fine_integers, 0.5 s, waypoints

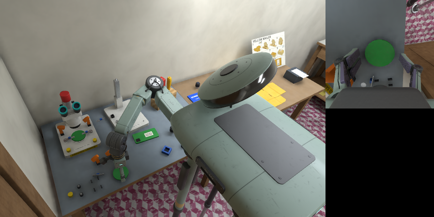R 376 327 32, -1 0 -100, -98 18 0, 97. Base. Camera -194 498 1036, 59 -41 -69, -52 -85 6
37614,32695,3199,20060,-24116,-36,9715,0,0,0

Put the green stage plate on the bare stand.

37582,32745,2309,20064,-24132,-53,5305,-17,45,-2
